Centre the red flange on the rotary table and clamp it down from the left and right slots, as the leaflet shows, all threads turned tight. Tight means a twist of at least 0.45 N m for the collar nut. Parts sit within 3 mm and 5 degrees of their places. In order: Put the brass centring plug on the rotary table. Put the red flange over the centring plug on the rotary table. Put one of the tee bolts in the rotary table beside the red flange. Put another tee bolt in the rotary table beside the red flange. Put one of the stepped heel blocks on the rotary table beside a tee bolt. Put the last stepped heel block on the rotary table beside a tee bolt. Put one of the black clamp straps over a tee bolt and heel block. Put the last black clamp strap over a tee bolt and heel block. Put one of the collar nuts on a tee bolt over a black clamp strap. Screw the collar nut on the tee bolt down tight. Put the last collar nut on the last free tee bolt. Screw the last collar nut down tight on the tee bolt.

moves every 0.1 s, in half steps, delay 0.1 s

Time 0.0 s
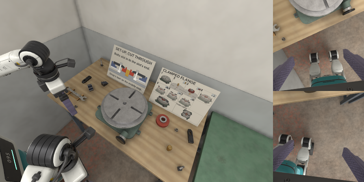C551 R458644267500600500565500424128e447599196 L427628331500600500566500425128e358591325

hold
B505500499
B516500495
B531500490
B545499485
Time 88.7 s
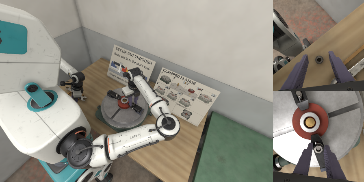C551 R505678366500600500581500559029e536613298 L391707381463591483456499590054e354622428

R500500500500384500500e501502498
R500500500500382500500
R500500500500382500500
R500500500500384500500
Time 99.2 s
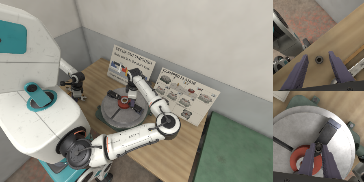C551 R505678366500600500476500403018e535609297 L391707381463591483456499590054e354622428

R500502500502526501500
hold
R502502501500500500500
hold
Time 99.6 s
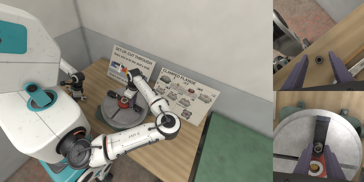C551 R504679366500600500447500415029e535609297 L391707381463591483456499590054e354622428

R500500500500490500500
R500500500500450500500
R500500500500408500500
R500500500500388500500e501504498
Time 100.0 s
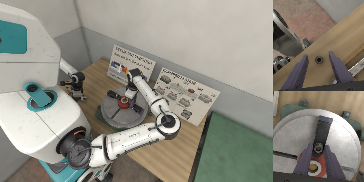C551 R505679366500600500462500408029e535609297 L391707381463591483456499590054e354622428

R500500500500384500500
R500498500500384500500
R500500500500384500500
R503500499501384498500e501508503
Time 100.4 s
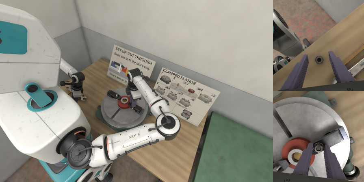C551 R504679366500600500544500410029e535611297 L391707381463591483456499590054e354622428

R500500500501384498500
R498500499500384500500e501502498
R500500500500382500500
R502498501500382500500
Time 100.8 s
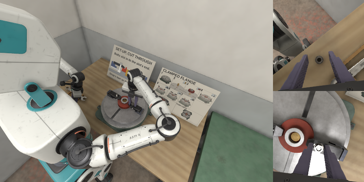C551 R504679366500600500597500476029e536613297 L391707381463591483456499590054e354622428

R500500500500384500500
R500502500501384498500e500502500
R500500500501384498500
R500498500501384498500
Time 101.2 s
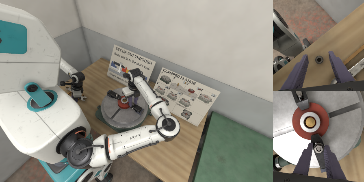C551 R505679366500600500581500559029e536614297 L391707381463591483456499590054e354622428

R500500500500384500500
R500500500500384500500e500506504
R500500500500384500500
R500500500501382498500e500502500
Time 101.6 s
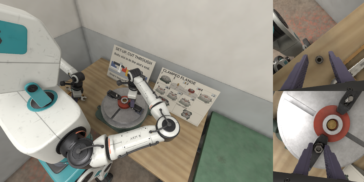C551 R505678366500600500507500600029e536616298 L391707381463591483456499590054e354622428

R500502500501384498500
R500500500500384500500
R500500500500384500500e500502500
R500500500500384500500
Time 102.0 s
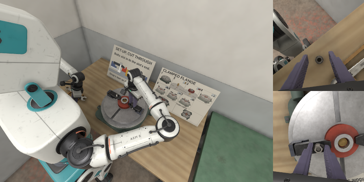C551 R505678366500600500428500569029e536618298 L391707381463591483456499590054e354622428

R500500500500390500471
R500500500500432500500
R500500500500476500500
hold
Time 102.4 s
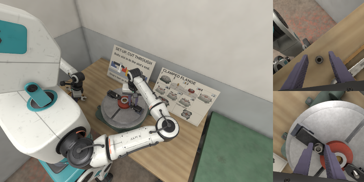C551 R505679366500600500400500504029e536618298 L391707381463591483456499590054e354622428

hold
hold
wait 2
R500500500500548500500
R500500500500596500500e500488496
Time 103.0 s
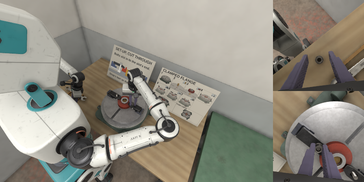C551 R505678366500600500400500503018e536618298 L391707381463591483456499590054e354622428

R500500500500614500500
R500500500500616500500
R500500500500618500500
R500500500500618500500e499494502
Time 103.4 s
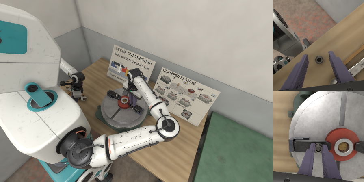C551 R505679366500600500431500572018e536617298 L391707381463591483456499590054e354622428

R500500500500616500500
R500500500500616500500
R500500500499616502500e499490497
R500500500499616502500
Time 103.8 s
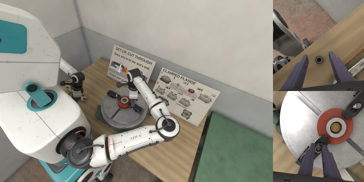C551 R505679366500600501511499599018e536616298 L391707381463591483456499590054e354622428

R500500500500616500500
R498502499500618500500
R498502499499618502500e499492502
R500502500499616502500
